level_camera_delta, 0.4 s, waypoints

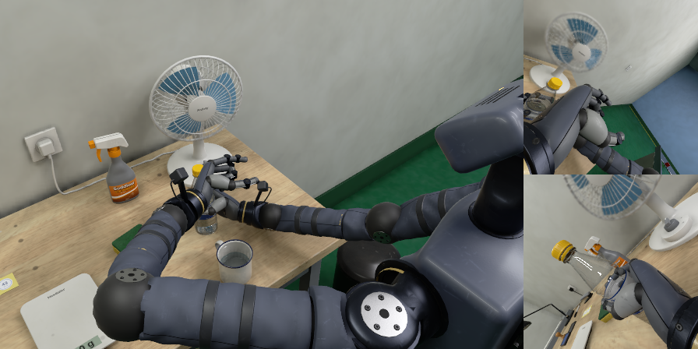R -191 900 902, -89 -8 -45, -45 0 89, 11, tips 15 27 122, 21 59 124, 4 47 124, -12 52 120, -27 74 109. L -31 705 822, 94 9 33, 33 0 -94, 40, tips 16 -9 124, 15 -84 125, 6 -44 74, -10 -40 66, -21 -39 59. Camera 1849, 0 66 75, 100 0 0

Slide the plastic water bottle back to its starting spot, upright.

R507501505499500500509t500495500i500506500m500507500r500506500l500505500 L490495492500500500499t500500500i500500500m501500500r500500499l500500500
